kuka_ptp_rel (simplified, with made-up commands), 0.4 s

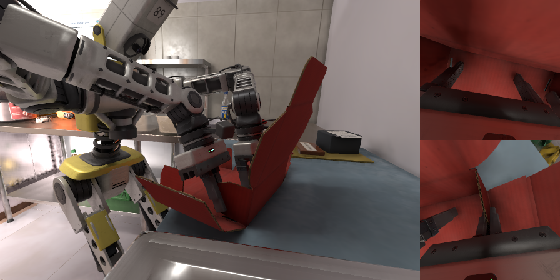R joints 110 30 -118 108 -107 63 85, 497 -107 30, 44 -1 -90, -3 -100 0, 3. L joints 101 15 -109 83 -90 70 67, 520 37 17, 22 0 -97, -2 -100 0, 110. Torso joints 284. Base. Camera 677 -424 249, -53 81 -24, 83 55 1

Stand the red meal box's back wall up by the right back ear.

R: PTP_REL {A1 -0.41, A2 -2.18, A3 4.33, A4 -12.64, A5 17.29, A6 5.52, A7 -16.43}
R: GRIP(15.9)
L: PTP_REL {A1 0.08, A2 0.08, A3 -0.01, A4 0.23, A5 -0.06, A6 -0.01, A7 0.16}
L: GRIP(110.0)
